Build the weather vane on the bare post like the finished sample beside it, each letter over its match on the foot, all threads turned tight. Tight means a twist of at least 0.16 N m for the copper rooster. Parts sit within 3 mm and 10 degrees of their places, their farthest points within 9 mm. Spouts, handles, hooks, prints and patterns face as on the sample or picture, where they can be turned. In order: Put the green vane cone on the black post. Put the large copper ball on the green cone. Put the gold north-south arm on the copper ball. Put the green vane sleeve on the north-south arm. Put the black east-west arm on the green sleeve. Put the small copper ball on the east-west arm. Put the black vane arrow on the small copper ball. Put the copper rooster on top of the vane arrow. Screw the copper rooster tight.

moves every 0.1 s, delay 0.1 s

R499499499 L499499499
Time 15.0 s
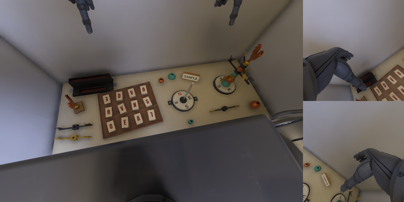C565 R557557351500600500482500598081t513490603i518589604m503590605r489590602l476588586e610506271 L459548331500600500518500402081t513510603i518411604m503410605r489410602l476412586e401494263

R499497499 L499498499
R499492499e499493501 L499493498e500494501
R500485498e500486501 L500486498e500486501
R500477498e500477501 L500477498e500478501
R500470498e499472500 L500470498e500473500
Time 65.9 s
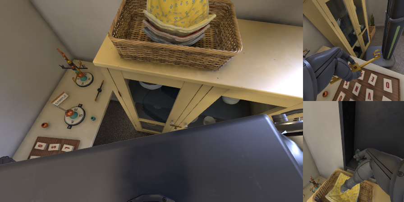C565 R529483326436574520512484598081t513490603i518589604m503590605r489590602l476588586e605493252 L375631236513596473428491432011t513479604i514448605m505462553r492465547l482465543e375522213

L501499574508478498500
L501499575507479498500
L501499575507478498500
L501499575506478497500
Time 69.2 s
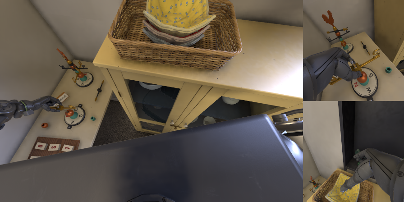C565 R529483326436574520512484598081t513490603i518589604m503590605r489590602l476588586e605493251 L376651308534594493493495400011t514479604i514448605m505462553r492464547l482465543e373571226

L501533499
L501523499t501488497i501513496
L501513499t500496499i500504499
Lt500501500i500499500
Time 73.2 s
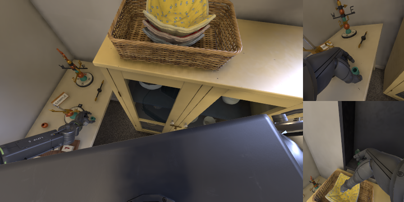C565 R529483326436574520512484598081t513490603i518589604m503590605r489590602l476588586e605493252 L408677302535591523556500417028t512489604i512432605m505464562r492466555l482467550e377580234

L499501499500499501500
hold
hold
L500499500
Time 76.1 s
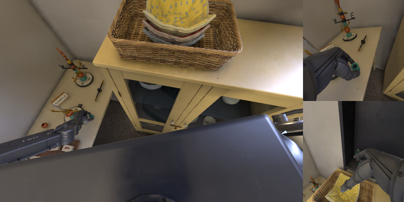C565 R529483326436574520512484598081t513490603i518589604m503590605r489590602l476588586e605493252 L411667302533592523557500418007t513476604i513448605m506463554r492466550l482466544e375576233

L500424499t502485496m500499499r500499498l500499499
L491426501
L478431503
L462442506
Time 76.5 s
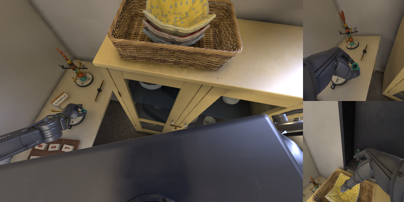C565 R529483326436574520512484598081t513490603i518589604m503590605r489590602l476588586e605493252 L410644302533592523557500418008t513476604i513448605m506463553r492466548l482466543e371562227

L447458508r499499499l500499500
L436474510
L431486511
L434495511
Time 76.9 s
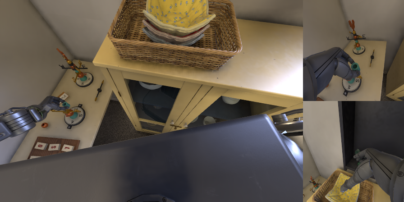C565 R529483326436574520512484598081t513490603i518589604m503590605r489590602l476588586e605493252 L394631305534592522556499417008t513476604i513448605m506462553r491465547l482465543e370550219

L448502508
L464506505
L480506503
L490504501
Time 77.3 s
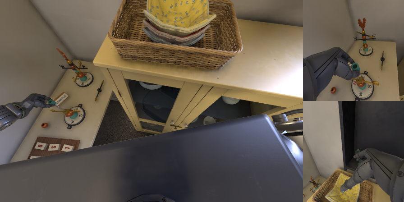C565 R529483326436574520512484598081t513490603i518589604m503590605r489590602l476588586e605493252 L378632308534591523556499417008t513476604i513448605m506462553r491465547l482465543e370548218

hold
hold
hold
L500502499499500501500
L499504499
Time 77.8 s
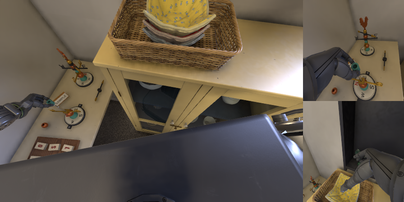C565 R529483326436574520512484598081t513490603i518589604m503590605r489590602l476588586e605493252 L376633308534591523556500417008t513476604i513448605m506462553r491465547l482465543e370549218

L499511499498500501500
L500517499499500500500
L501522498
L501523499
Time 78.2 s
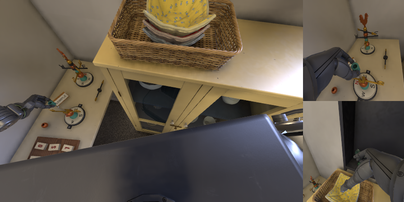C565 R529483326436574520512484598081t513490603i518589604m503590605r489590602l476588586e605493252 L376637308533592521556499417008t513476604i513448605m506462553r491465547l482465543e370551220

L501520499
L501517499
L501520499
L501526499
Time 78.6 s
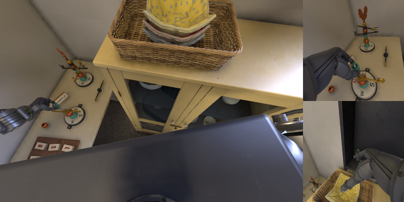C565 R529483326436574520512484598081t513490603i518589604m503590605r489590602l476588586e605493252 L376644308534592521556499417008t513476604i513448605m506462553r491465547l482465543e370554222

L501533499e502520515
L501536499e504524513
L500530499e504521510
L500522498t501489497i501510497r500499500
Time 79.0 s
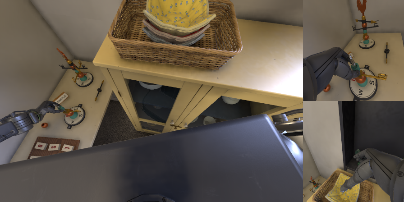C565 R529483326436574520512484598081t513490603i518589604m503590605r489590602l476588586e605493252 L376654308534592521556499417008t513476604i513448605m506462553r491465547l482465543e370560226

L500513498t500496499i500503499r500499500
L501506499t500501500i500499500r500501500
L501502499i500499500r500501500
Lt500502500i500499500
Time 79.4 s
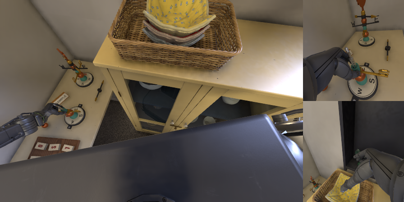C565 R529483326436574520512484598081t513490603i518589604m503590605r489590602l476588586e605493252 L376659308534592521556499417010t513477605i513446605m506462553r491465547l482465543e371565227

Lt500502500i500498500
Lt500504500i500497500
Lt500503500m500500501r500500501l500500501
Li500497500m500501504r500500503l500502502
L499498498t500501500i500497500m500500505r500501503l501503503
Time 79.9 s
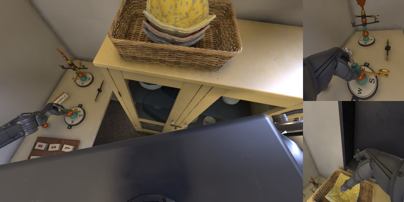C565 R529483326436574520512484598081t513490603i518589604m503590605r489590602l476588586e605493252 L376659308533592521556499417015t513480605i513443605m506462553r491465547l482465543e371565227

L492492493t500506500i500492500m500500505r500501506l500501503
L484485486499500501500t500507500m500500505r500501504l500500502
L475479475497500504500i500494500r500500504l500500501
L473478465493501508500m500500503l500500501
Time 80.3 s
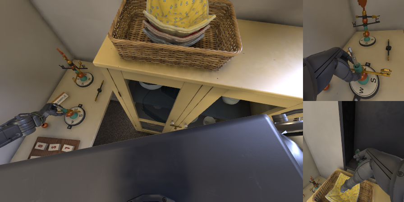C565 R529483326436574520512484598081t513490603i518589604m503590605r489590602l476588586e605493251 L374657306533592521556499417022t513485605i513436605m506463559r492466553l482467547e371563226

L479485454489505513500t500501500r500500502l500500501
L488493448484511517500l500500501
L496501443481517519500l501500501
L500505442479523519500l501500501
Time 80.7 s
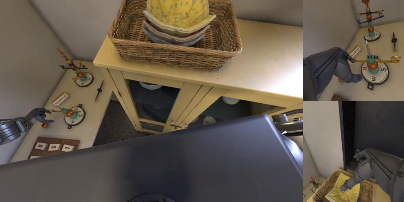C565 R529483326436574520512484598081t513490603i518589604m503590605r489590602l476588586e605493252 L366652294523597511553497415027t513488604i513434605m506463562r492466555l481467548e370553220

L501507441479527517500l500500501
L501507441478531516500l500500501
L501507441478535514500l500500501
L502507441478539512500
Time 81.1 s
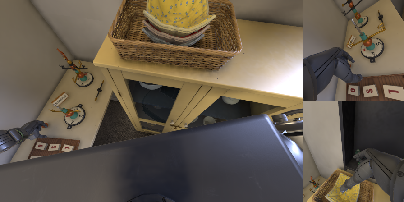C565 R529483326436574520512484598081t513490603i518589604m503590605r489590602l476588586e605493252 L365654275502599486531486406027t513488604i513434605m506463562r492466556l482467549e370547215

L502508441478542509500
L502508441478544507500
L502508441478546506500
L501507440478547505500
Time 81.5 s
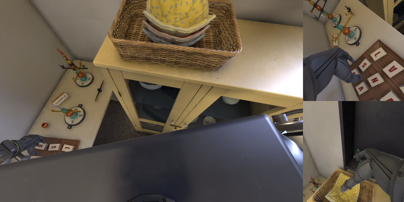C565 R529483326436574520512484598081t513490603i518589604m503590605r489590602l476588586e605493252 L364656256480592467492465407027t513488604i513434605m506463562r492466556l482467549e371542214

L501507440478548503500
L501508439478548501500
L501508439478549499500e499499505
L500507438478549497500e499502504
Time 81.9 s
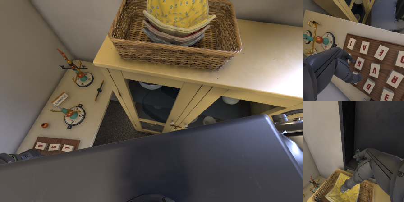C565 R529483326436574520512484598081t513490603i518589604m503590605r489590602l476588586e605493252 L363659237457582462452444432027t513488604i513434605m506463562r492466556l482467549e370539216

L500507438478550494500
L500507438477550492500
L499507438477550490500
L499506438477550488500
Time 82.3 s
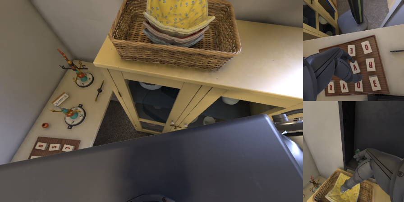C565 R529484326436574520512484598081t513490603i518589604m503590605r489590602l476588586e605493252 L362662218442576471425436481027t513488604i513434605m506463562r492466556l482467549e370541217

L499506438477549485500
L498505438477548484500
L498506438478547482500
L497506438479546481500
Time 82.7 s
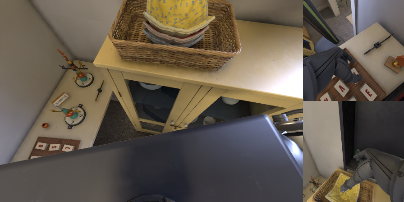C565 R529484326436574520512484598081t513490603i518589604m503590605r489590602l476588586e605493252 L361664199441579483422450537027t513488604i513434605m506463562r492466556l482467549e370545217

L497506438480544480500
L496506439481541479500
L496509440483539479500
L496513445485535480500
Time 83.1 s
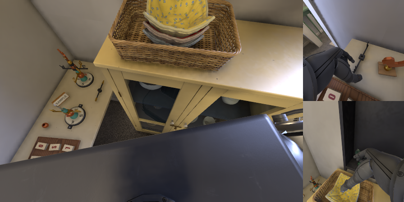C565 R529484326436574520512484598081t513490603i518589604m503590605r489590602l476588586e605493252 L361666180453588491443477579027t513488604i513434605m506463562r492466556l482467549e371551215

L498518458489525484500
L499522474493513489500
L500519487
L500513495
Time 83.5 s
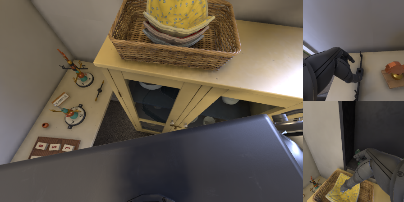C565 R529484326436574520512484598081t513490603i518589604m503590605r489590602l476588586e605493252 L360672166467594491468498595027t513488604i513434605m506463562r492466556l482467549e372559210

hold
hold
hold
hold
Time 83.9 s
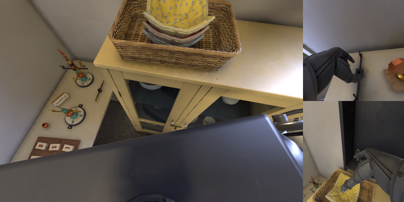C565 R529484326436574520512484598081t513490603i518589604m503590605r489590602l476588586e605493252 L360675164469595490469500595027t513488604i513434605m506463562r492466556l482467549e373563209

hold
hold
L500500500
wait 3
L501508499
L501515498
L501521498
L500522498
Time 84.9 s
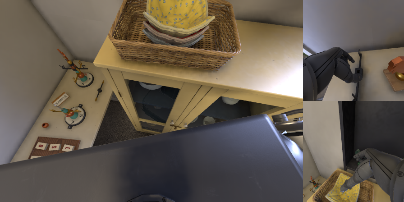C565 R529484326436574520512484598081t513490603i518589604m503590605r489590602l476588586e605493252 L360677164469595490469500595027t513488604i513434605m506463562r492466556l482467549e374565208

L501518499
L501513499t500497500i500503500
L501508500t500495500i500505500
L500505500t500495500
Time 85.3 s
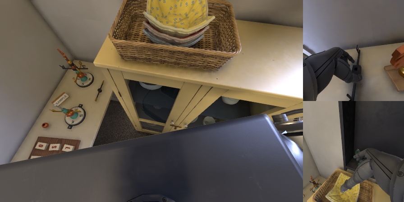C565 R529484326436574520512484598081t513490603i518589604m503590605r489590602l476588586e605493252 L360683164469595490469500595026t513487605i513434605m506463562r492466556l482467549e377571207

Lt500495500i500505500
Lt500496500i500504500
Lt500496500i500504500
L501500500t500495500i500504500
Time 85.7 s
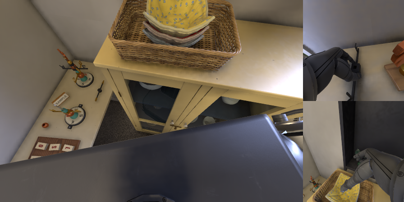C565 R529484326436574520512484598081t513490603i518589604m503590605r489590602l476588586e605493252 L360684164469595490469500595018t513482605i513440605m506463562r492466556l482467549e377573207

Lt500495500i500504500
Lt500496499i500504499
Lt500489497i501510497m500500498r500500498l501500499
Lt501483495i502516495m500500497l501500498
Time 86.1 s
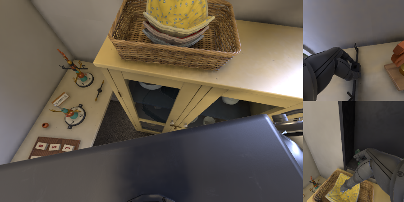C565 R529484326436574520512484598081t513490603i518589604m503590605r489590602l476588586e605493252 L360684164469595490469500595015t513480605i513442606m506463562r492466556l482467549e377572207

Lt501482495i503516495r500500497
L501497500t501482495i503517495m500500497l500500498
L501492500r500500498l500500498
L500480500t500488497i501512497m500500497r500500498
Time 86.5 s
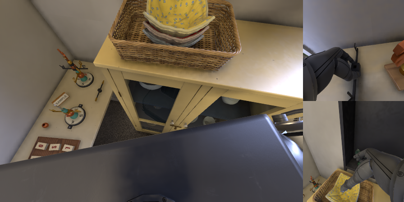C565 R529484326436574520512484598081t513490603i518589604m503590605r489590602l476588586e605493252 L360684164469595490469500595013t513479604i513443605m506463559r492466553l482467547e377572207

L500468500500498500500t500492498i500507498r500500498l500500498
L501451502500493502500m500500497r500500498
L502438505500487504500t501491498i501509498r500500498l500499498
L503430511500481509500t502489498i502511498m500500498r500500498
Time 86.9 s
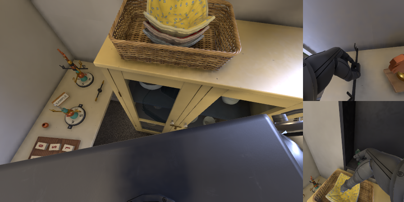C565 R529484326436574520512484598081t513490603i518589604m503590605r489590602l476588586e605493252 L360676164469595490467499594014t512479604i512443605m506463556r492467551l482467545e374565209

L504427518501477514500t501488497i502513497m500500498r500499498
L506430528503472519500t501486497i502515496m500499498l500499499
L508434537505468523500t501484496i502516495
L509442547509463525500t502482495i503518494r500499499e507436525
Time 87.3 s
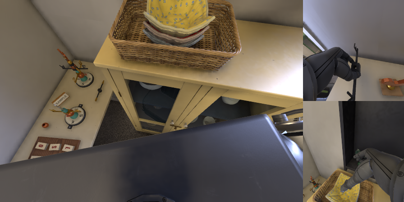C565 R529484326436574520512484598081t513490603i518589604m503590605r489590602l476588586e605493252 L360655169460590483447492585013t513479604i512443605m506463553r492466548l482465544e370544217

L510450556512459526500e512438518
L510461564517456526500t501481495i503519494
L510470569521454526500t501481494r500499499
L510480573525453525500
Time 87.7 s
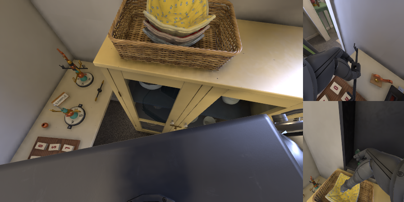C565 R529483326436574520512484598081t513490603i518589604m503590605r489590602l476588586e605493252 L362637184446579473424466555013t513478605i513444605m506462553r492465548l482465543e373523224

L509488575527452523500
L509493577529452519500
L509496577530451515500
L508498577530450511500
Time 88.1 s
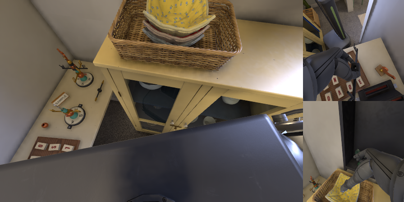C565 R529483326436574520512484598081t513490603i518589604m503590605r489590602l476588586e605493252 L365632207441573465422438501013t513478604i512443605m506462553r492464547l482465543e377513223

L507498578530449506500
L506498578529447502500
L506498578528446498500
L505498577527445495500
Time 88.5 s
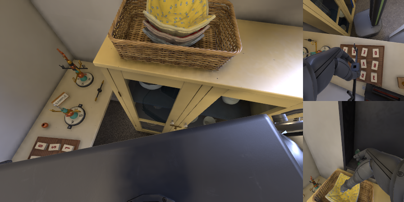C565 R529483326436574520512484598081t513490603i518589604m503590605r489590602l476588586e605493252 L367632231455580460444440443013t513478604i512443605m506462553r492464547l482465543e378512217

L505498577526445491500
L505497576527446488500
L505497575528448484500
L504497574529453479500
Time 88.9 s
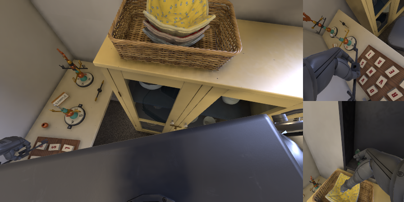C565 R529483326436574520512484598081t513490603i518589604m503590605r489590602l476588586e605493252 L370632255485593465486463408013t513478604i512443605m506462553r492464547l482465543e376519210

L504498574529459476500
L505498575527467476500
L506499575524474478500
L507498575517481485500
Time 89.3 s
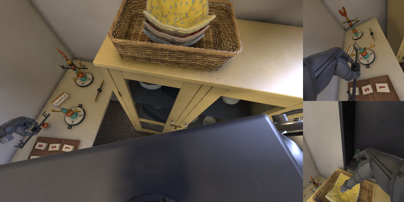C565 R529483326436574520512484598081t513490603i518589604m503590605r489590602l476588586e605493252 L373632279517598495526490404013t513478604i512443605m506462553r492464547l482465543e373532208

L507499572510487492500
L506502560505491497500
L504506544502493500500
L502506527
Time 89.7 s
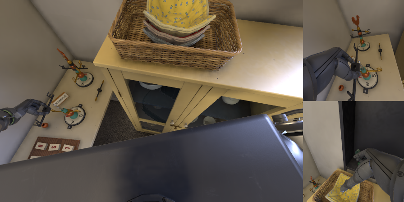C565 R529483326436574520512484598081t513490603i518589604m503590605r489590602l476588586e605493252 L376632301530595512542498409013t513478604i512443605m506462553r492464547l482465543e370546215

L502504514
hold
L501500501501499500500
hold
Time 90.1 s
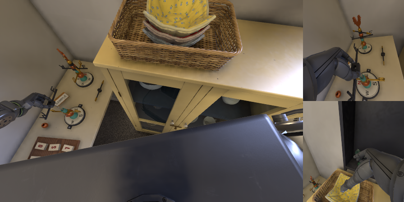C565 R529483326436574520512484598081t513490603i518589604m503590605r489590602l476588586e605493251 L376634308529595514545499411013t513478604i512443605m506462553r492464547l482465543e370550219

hold
hold
hold
hold
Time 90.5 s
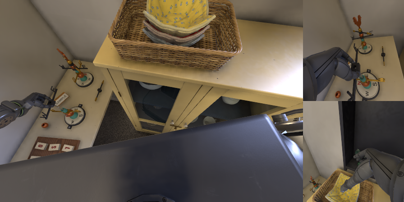C565 R529483326436574520512484598081t513490603i518589604m503590605r489590602l476588586e605493252 L376634308529595515546500411013t513478604i512443605m506462553r492464547l482465543e370550220

hold
L501498498
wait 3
L502500498500501501500
L503502497501502502500t501483495
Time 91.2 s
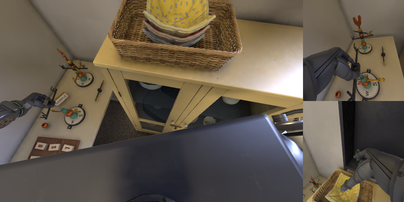C565 R529483326436574520512484598081t513490603i518589604m503590605r489590602l476588586e605493252 L376634308529595515546500411013t513478604i512443605m506462553r492464547l482465543e370550219

L503504497501502502500
L502507497
L502513498500501501500
L501519499
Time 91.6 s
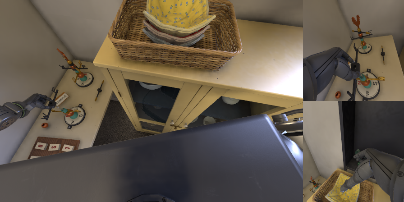C565 R529483326436574520512484598081t513490603i518589604m503590605r489590602l476588586e605493252 L376636307528595515544501410013t512478604i512443605m506462553r492464547l482465543e370550220

L501521499
L501519499
L501517499
L501515499
